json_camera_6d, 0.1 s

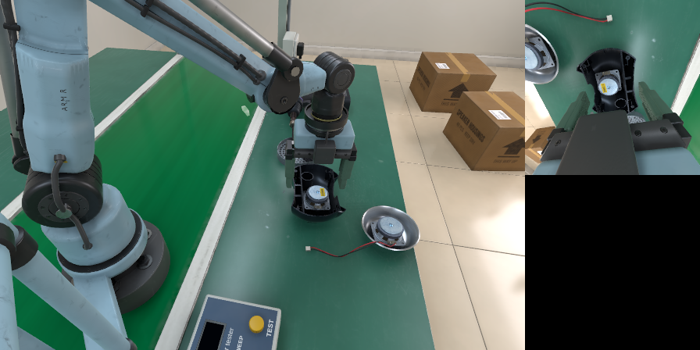R 104 9 560, 1 73 68, -100 -2 4, 92. Camera 458, -1 -73 -68
{"arm": {"position": [0.104, 0.009, 0.560], "rotation": [-0.046, 0.682, -0.729, -0.999, -0.022, 0.043], "gripper": 0.092}}

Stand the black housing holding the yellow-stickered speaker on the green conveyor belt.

{"arm": {"position": [0.104, 0.026, 0.576], "rotation": [-0.046, 0.683, -0.729, -0.999, -0.021, 0.043], "gripper": 0.092}}
